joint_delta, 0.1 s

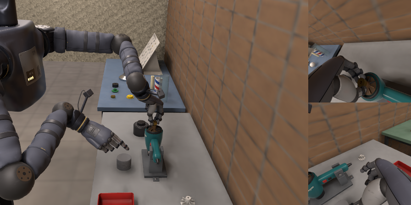R joints 37 35 -79 134 -12 -93 136, 434 -44 161, 45 55 -71, 77 -63 0, 59, tips 15 -4 124, 15 97 126, 6 44 74, -10 40 66, -22 39 60. L joints 86 23 -102 95 58 -101 131, 556 128 171, 0 -1 -100, -55 -84 1, 12, tips 15 -33 124, 24 -61 125, 7 -59 124, -10 -43 56, -22 -42 51. Torso joints 740. Camera 612 -1001 735, -5 92 -39, 100 8 5

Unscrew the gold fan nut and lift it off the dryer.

R501500502502503498499499t500500500i500499500m500500500r500500500l500500500 L528421464361664440703488t505476491i498512496m499508496r499500500l500500500 T498
